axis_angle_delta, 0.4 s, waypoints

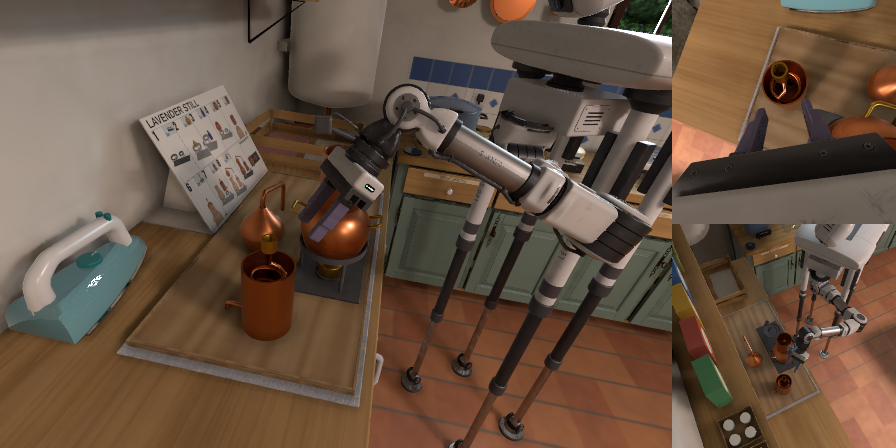R 810 128 215, 58 -2 -82, -5 -100 -1, 46. Base. Camera 1006 590 524, -39 -76 -52, -91 39 11

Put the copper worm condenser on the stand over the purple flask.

position: 1.9 -0.2 -2.6; gripper: 10.8
base: 0.0 0.0 0.0
